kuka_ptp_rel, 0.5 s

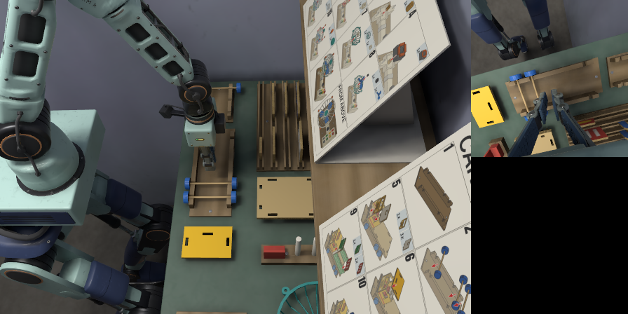R joints -16 23 -1 133 2 24 14, 362 94 67, 1 1 -100, 0 100 1, 13. Torso joints 344. Base. Camera 515 -562 1024, -8 57 -82, 100 3 -7

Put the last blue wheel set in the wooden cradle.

PTP_REL {A1 -13.69, A2 3.28, A3 2.05, A4 -8.42, A5 1.86, A6 3.72, A7 14.01}
GRIP(18.6)
